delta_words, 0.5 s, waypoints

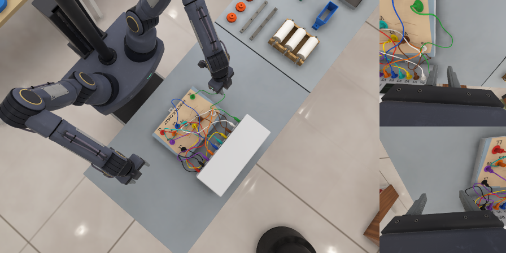R -215 1079 -29, 21 96 -16, 63 0 78, 80. L 143 1088 332, 23 96 -19, 64 0 77, 22. Base. Camera 2131, -1 99 15, 100 1 0

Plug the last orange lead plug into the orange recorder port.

R right 0 L right 29 up 10 away 103 tipaway 1 tipleft 1 open 60 B500500500
